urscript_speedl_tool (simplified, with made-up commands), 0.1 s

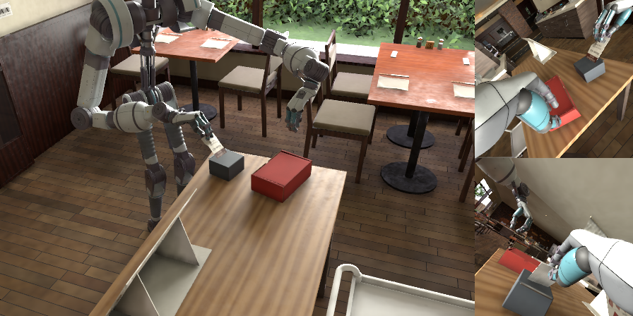R -141 957 1655, 62 64 -45, 52 -77 -38, 0, tips 22 48 152, 30 64 153, 5 66 154. L 240 910 1658, -1 100 0, 59 0 81, 20, tips 21 -38 154, 30 -78 155, 6 -78 155. Base. Camera 1111, -1 54 84, 100 1 0

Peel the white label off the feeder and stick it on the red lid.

right: speedl(in_tool([-0.002, 0.027, -0.023, 0.00, 0.00, 0.00]), a=5)
right: rq_move(255)
right: set_thumb([0.000, 0.000, 0.000])
right: set_index([0.000, 0.000, 0.000])
right: set_middle([0.000, 0.000, 0.000])
left: speedl(in_tool([0.000, 0.000, 0.000, 0.00, 0.00, 0.00]), a=5)
left: rq_move(212)
left: set_thumb([0.000, 0.000, 0.000])
left: set_index([0.000, 0.000, 0.000])
left: set_middle([0.000, 0.000, 0.000])
set_base([0.000, 0.000, 0.00])
